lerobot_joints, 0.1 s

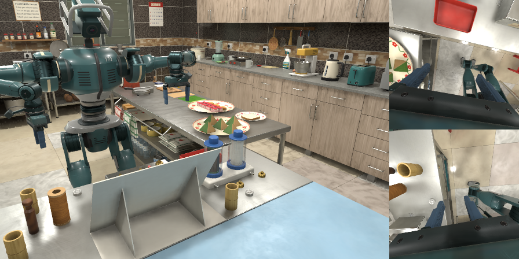R joints 113 81 -123 137 -95 81 137, 301 -301 201, 0 0 -100, -99 -15 0, 47. L joints 132 86 -121 133 -80 96 -134, 303 330 291, 0 0 -100, -2 -100 0, 110. Torso joints 448. Base. Camera 1524 -374 648, -78 52 -34, 55 83 0
{"right_j1.pos": 113.5, "right_j2.pos": 80.6, "right_j3.pos": -123.0, "right_j4.pos": 136.5, "right_j5.pos": -94.8, "right_j6.pos": 80.5, "right_j7.pos": 136.9, "right_grip.pos": 43, "left_j1.pos": 132.5, "left_j2.pos": 85.6, "left_j3.pos": -121.1, "left_j4.pos": 133.3, "left_j5.pos": -79.9, "left_j6.pos": 96.1, "left_j7.pos": -133.6, "left_grip.pos": 100, "t1.pos": 447.7, "forward.pos": 0.0, "left.pos": 0.0, "turn_left.pos": 0.0}

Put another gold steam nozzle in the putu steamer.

{"right_j1.pos": 113.4, "right_j2.pos": 80.5, "right_j3.pos": -123.0, "right_j4.pos": 136.4, "right_j5.pos": -94.8, "right_j6.pos": 80.5, "right_j7.pos": 136.7, "right_grip.pos": 43, "left_j1.pos": 132.5, "left_j2.pos": 85.5, "left_j3.pos": -121.0, "left_j4.pos": 133.3, "left_j5.pos": -79.9, "left_j6.pos": 96.0, "left_j7.pos": -133.4, "left_grip.pos": 100, "t1.pos": 447.7, "forward.pos": 4.6, "left.pos": 33.6, "turn_left.pos": -7.1}
